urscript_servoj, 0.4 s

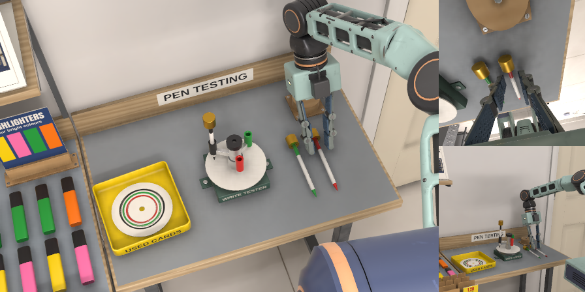R joints 23 70 48 64 -42 88 19, 558 -12 32, -40 -3 -92, 6 -100 0, 28. Torso joints 310. Base. Camera -150 302 1159, 55 -8 -83, -23 -97 -6
servoj([0.4074, 1.2134, 0.8449, 1.1122, -0.7337, 1.5443, 0.3261])
rq_move(203)
set_torso([0.310])
set_base([0.000, 0.000, 0.0000])

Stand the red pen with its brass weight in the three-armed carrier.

servoj([0.4060, 1.2217, 0.8389, 1.1124, -0.7351, 1.5323, 0.3287])
